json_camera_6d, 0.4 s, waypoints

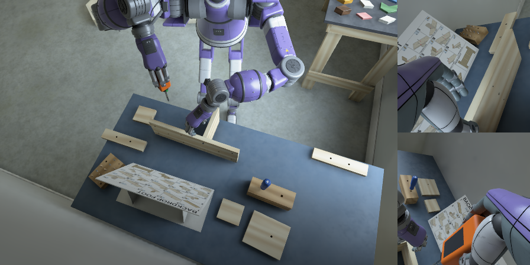R -115 -187 834, 7 41 91, 31 86 -41, 34, tips 1 21 122, 19 68 125, 6 73 126, -13 73 121. L -7 -31 1104, 11 41 91, 86 -49 12, 45, tips 15 -17 125, 21 -76 126, 4 -76 125, -13 -77 122. Base. Camera 1194, -8 -41 -91
{"right": {"position": [-0.115, -0.187, 0.834], "rotation": [0.948, -0.311, 0.063, 0.308, 0.858, -0.410], "gripper": 0.034, "thumb": [0.001, 0.021, 0.122], "index": [0.019, 0.068, 0.125], "middle": [0.006, 0.073, 0.126], "ring": [-0.013, 0.073, 0.121]}, "left": {"position": [-0.007, -0.031, 1.104], "rotation": [-0.495, -0.769, 0.404, 0.862, -0.492, 0.122], "gripper": 0.045, "thumb": [0.015, -0.017, 0.125], "index": [0.021, -0.076, 0.126], "middle": [0.004, -0.076, 0.125], "ring": [-0.013, -0.077, 0.122]}, "base": [0.000, 0.000, 0.000]}

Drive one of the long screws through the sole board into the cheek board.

{"right": {"position": [-0.115, -0.188, 0.833], "rotation": [0.948, -0.310, 0.064, 0.309, 0.858, -0.410], "gripper": 0.019, "thumb": [0.019, 0.072, 0.098], "index": [0.020, 0.037, 0.111], "middle": [0.005, 0.053, 0.118], "ring": [-0.009, 0.068, 0.120]}, "left": {"position": [-0.026, -0.001, 1.127], "rotation": [-0.839, -0.463, 0.286, 0.538, -0.783, 0.311], "gripper": 0.045, "thumb": [0.015, -0.017, 0.125], "index": [0.021, -0.076, 0.126], "middle": [0.004, -0.076, 0.125], "ring": [-0.013, -0.077, 0.122]}, "base": [0.000, 0.000, 0.000]}
